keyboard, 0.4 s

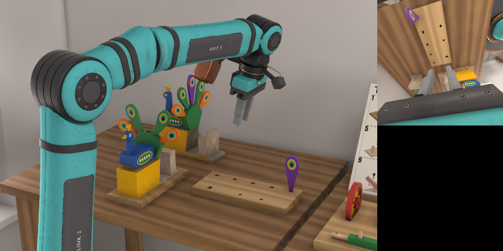R 127 524 1521, -19 98 11, -51 0 -86, 30. Base. Camera 745, -1 34 94, 100 1 0

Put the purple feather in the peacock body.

> d88 f39 s14 k4 q1 l7
